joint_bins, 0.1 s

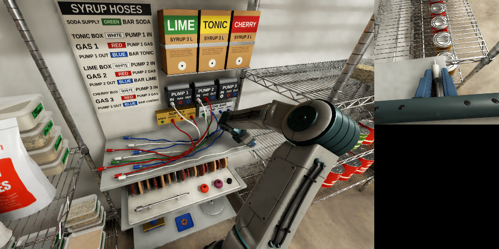R joints -101 -36 -120 110 -87 70 119, 428 -418 20, -7 -71 -70, -99 11 -1, 18. Torso joints 301. Base. Head -23 34. Camera 5 115 531, 76 -33 -56, -39 -92 0

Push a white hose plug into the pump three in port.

128 127 128 128 127 128 129 41 128 128 128 128 128 128
